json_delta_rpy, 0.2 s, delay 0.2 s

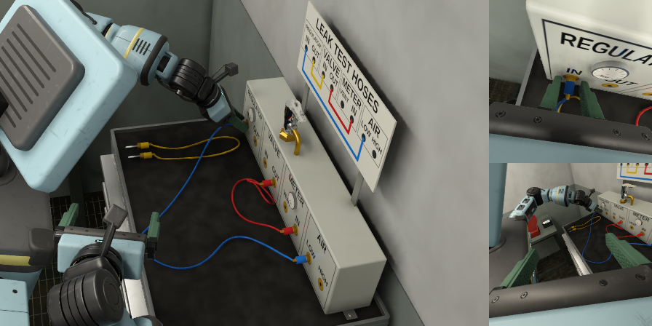R 269 -153 344, 28 91 -29, 95 -31 -5, 110. L 650 370 54, 68 0 -73, -1 -100 0, 31. Camera 203 -826 1072, 27 69 -67, 95 -29 9

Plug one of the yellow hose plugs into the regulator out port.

{"right": {"position": {"x": 0.0, "y": -0.1, "z": 0.0}}, "left": {"position": {"x": -9.0, "y": -0.6, "z": 11.2}, "rotation": {"roll": 0.0, "pitch": -0.3, "yaw": -3.3}}}
